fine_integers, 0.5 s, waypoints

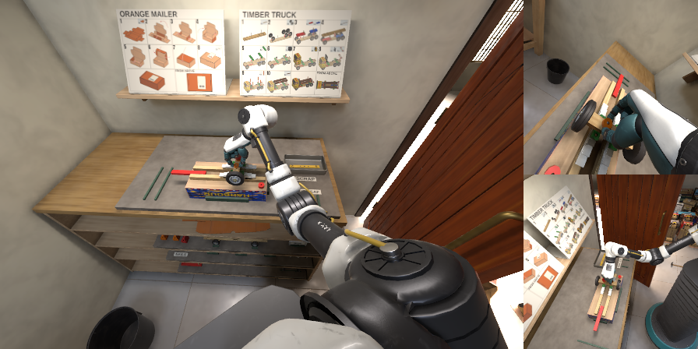R 572 -256 183, 0 0 -100, 58 82 0, 7, tips 15 32 124, 15 63 125, 7 45 63, -10 42 56, -22 41 51. Base. Head -33 46. Camera 61 -47 689, 59 -37 -72, -54 -84 0
57227,-25555,18319,-9552,-29918,-24,713,1534,3155,12365,1529,6264,12480,669,4471,6257,-1038,4226,5600,-2185,4135,5107,0,0,0,-5673,8004

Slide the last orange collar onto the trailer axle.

57139,-25547,17331,-9548,-29930,-19,0,1422,3363,12263,1628,5870,12381,669,4471,6407,-1037,4235,5751,-2123,4062,5126,-1,15,-1,-5664,8002
